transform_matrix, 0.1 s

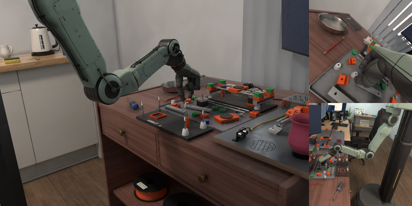R 673 157 57, 0 0 -100, 98 19 0, 16, tips 20 32 149, 21 81 150, 8 52 89, -13 48 80. Base. Camera -92 -809 412, 50 81 -30, 84 -54 -6
matrix: -0.190 0.982 -0.004 0.673 0.982 0.190 0.000 0.157 0.001 -0.004 -1.000 0.057; gripper: 0.016; thumb: 0.020 0.032 0.149; index: 0.021 0.081 0.150; middle: 0.008 0.052 0.089; ring: -0.013 0.048 0.080
base: 0.000 0.000 0.000

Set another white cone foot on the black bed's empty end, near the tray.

matrix: -0.192 0.981 0.000 0.675 0.981 0.192 0.004 0.159 0.004 0.001 -1.000 0.057; index: 0.020 0.081 0.150; ring: -0.013 0.048 0.079
